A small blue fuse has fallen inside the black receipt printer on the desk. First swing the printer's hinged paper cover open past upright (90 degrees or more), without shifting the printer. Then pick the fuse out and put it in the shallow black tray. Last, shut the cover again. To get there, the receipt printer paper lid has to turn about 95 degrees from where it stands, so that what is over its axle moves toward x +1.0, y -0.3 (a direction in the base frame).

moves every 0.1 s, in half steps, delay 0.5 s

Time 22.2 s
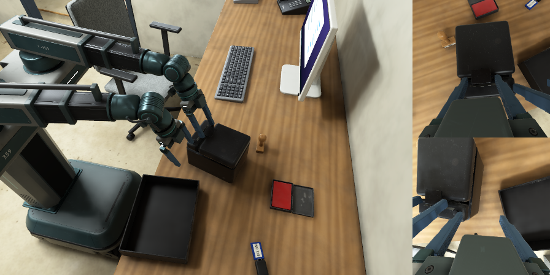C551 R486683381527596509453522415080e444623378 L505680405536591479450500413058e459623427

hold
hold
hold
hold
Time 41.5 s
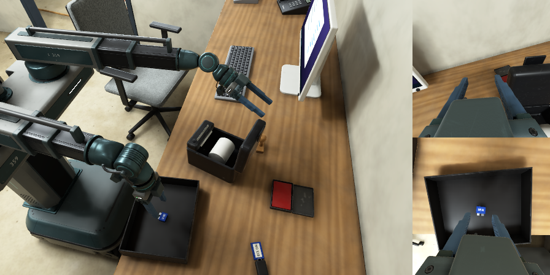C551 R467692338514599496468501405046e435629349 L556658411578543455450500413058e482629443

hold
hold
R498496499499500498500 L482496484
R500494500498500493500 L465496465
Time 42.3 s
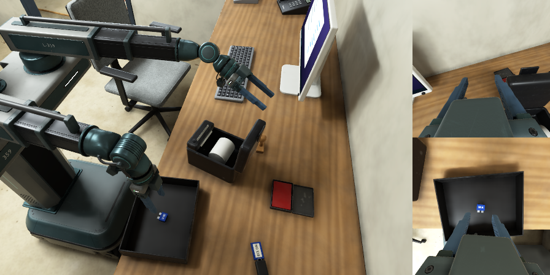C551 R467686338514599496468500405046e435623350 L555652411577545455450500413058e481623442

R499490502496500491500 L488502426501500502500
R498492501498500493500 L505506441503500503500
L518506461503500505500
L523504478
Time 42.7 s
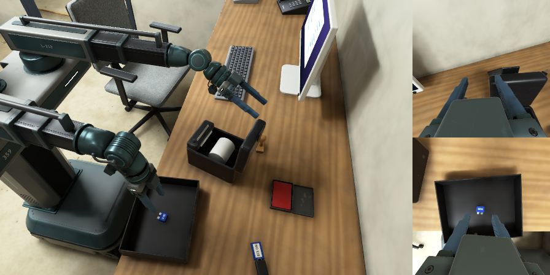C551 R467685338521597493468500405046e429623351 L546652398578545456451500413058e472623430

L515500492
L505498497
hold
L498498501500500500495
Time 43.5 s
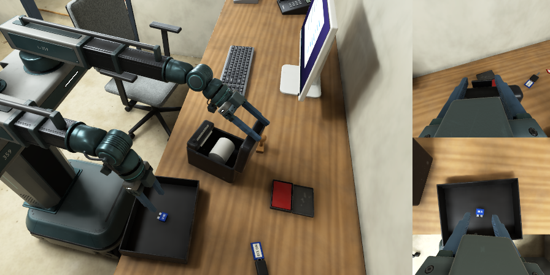C551 R467684338527596491468500405046e426623352 L548654381576548457451500413058e476623417

hold
L498496501500500500495
hold
L499496502500500500495
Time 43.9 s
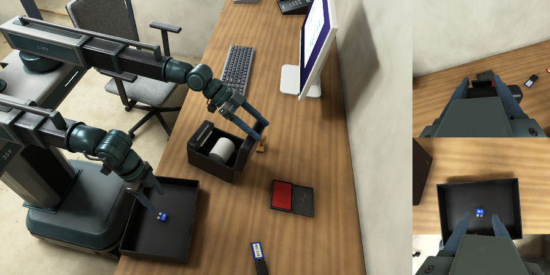C551 R467684338527596491468500405046e426623352 L547654381576548457451500413053e476623417

hold
hold
hold
L480490513499500498500
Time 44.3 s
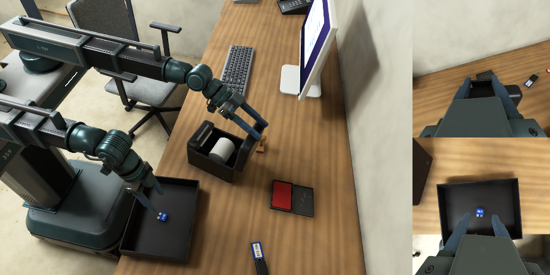C551 R467684338527596491468500405046e426623352 L547654381576548457451500413044e476623417

L457484525497500495500
L435486537
L427494543501500498500
L422504546503500503500
L422516546506502508500
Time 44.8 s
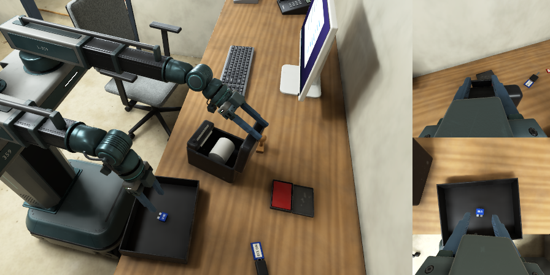C551 R467684338527596491468500405046e426623352 L546654382577548457451500413044e474623418

L423528544511500514500
L427538541513500518500
L432548539514500525500
L440556535519500528500
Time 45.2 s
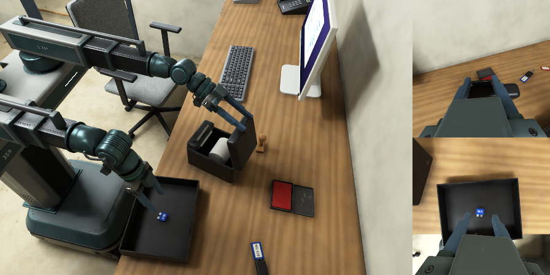C551 R467684338527596491468500405046e426623352 L532653390577546456451499413044e460623426

L450558529520500531500
L460558524520500533500
L468554518520500533500
L475548514520500531500
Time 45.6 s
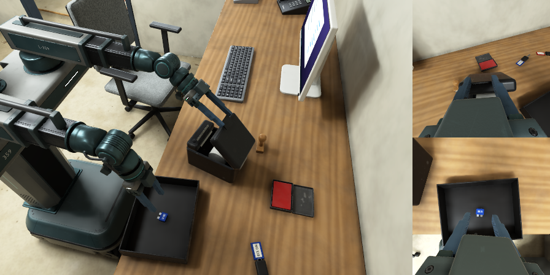C551 R467684338527596491468500405046e426623352 L517660398570558460451500413044e449623432

L483536508517500526500
L490528505514500523500
L493520504511500518500
L495514503509500513500
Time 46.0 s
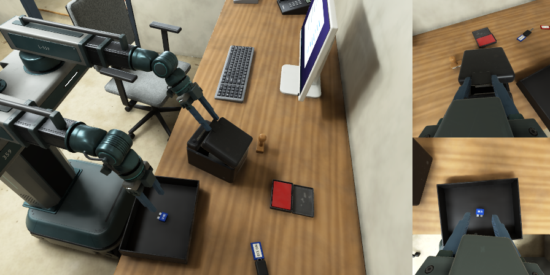C551 R467684338527596491468500405046e426623352 L509672403555577469450500413044e450623431

L498510501507500510500
L498508501507500510500
hold
hold
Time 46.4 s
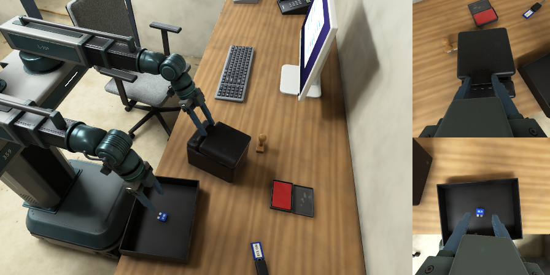C551 R467684338527596491468500405046e426623352 L506679405540588477451500413044e457623428

hold
L498502499503500503500
L498504499503500505500
hold
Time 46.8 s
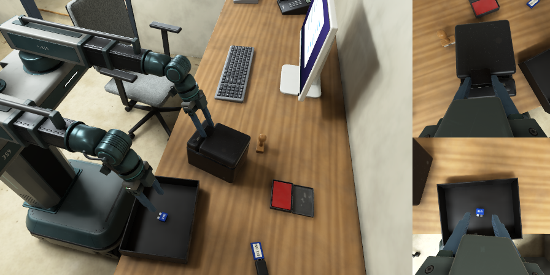C551 R467683338527596491468500405046e426623352 L506681405535592480451500413044e460623426

hold
L500498500500500500500
hold
hold
hold
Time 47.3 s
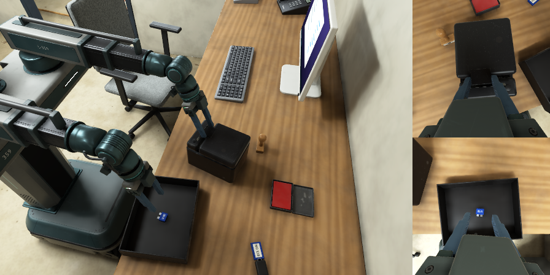C551 R467683338527596491468500405046e426623352 L506681405533592481451500413044e461623425

L500498500500500500516
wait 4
L499492498497500495500
L499484498493500488500
L496474501490500478500
L493464504485500473500
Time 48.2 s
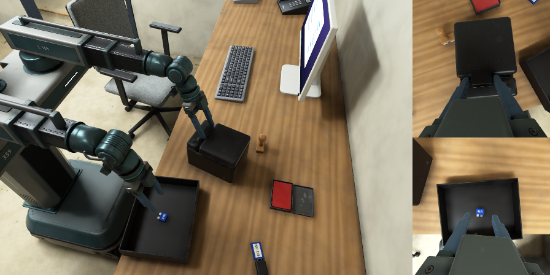C551 R467684338527596491469500405046e426623352 L506682406533592481451500413060e461623426

L483454510482500468500
L475448515480500467500
L465446519482500468500
L462446522484500470500
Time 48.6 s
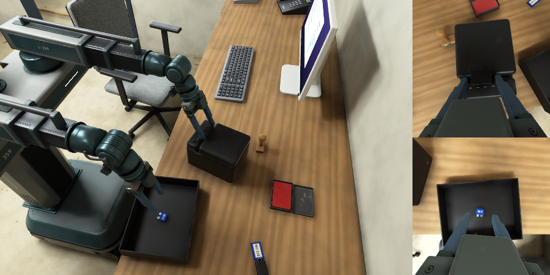C551 R467684338527596491468500405046e426623352 L506680405538590478451500413060e456623428

L463452520486500475500
L470462518489500480500
L480476511
L493490504497500495500
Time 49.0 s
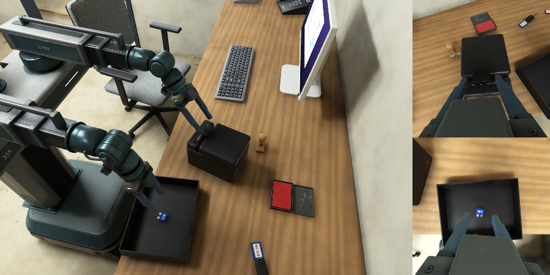C551 R467684338527596491468500405046e426623352 L502671407557576468451500413060e440623436

hold
hold
L498498501
hold
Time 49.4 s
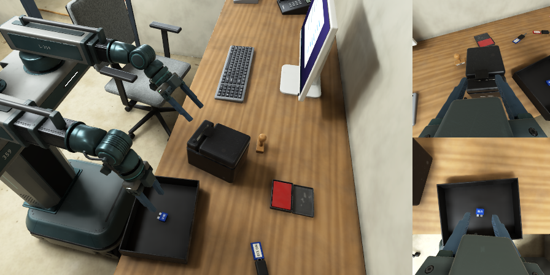C551 R467684338527596491468500405046e426623352 L496663411567563462451500413060e429623442

hold
hold
hold
hold
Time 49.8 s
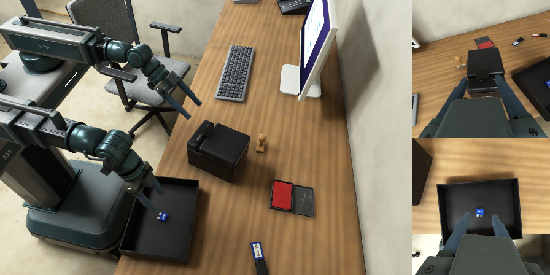C551 R467684338527596491468500405046e426623352 L495662411569562461451500413060e427623443

hold
hold
hold
hold
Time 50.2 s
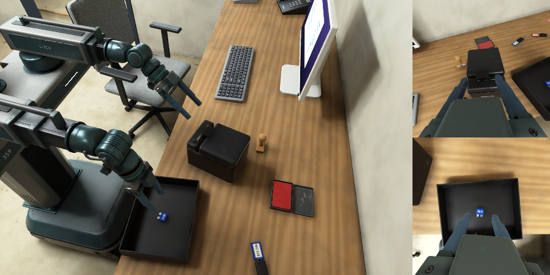C551 R467684338527596491468500405046e426623352 L495662411569562461451500413060e427623443

hold
hold
hold
hold
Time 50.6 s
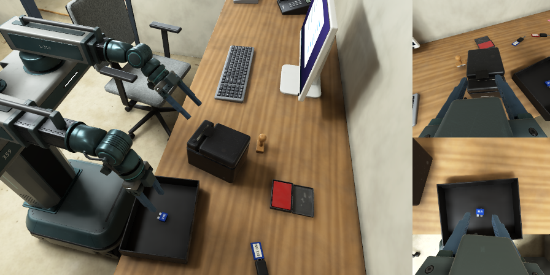C551 R467684338527596491468500405046e426623352 L495662411569562461451500413060e427623443

done
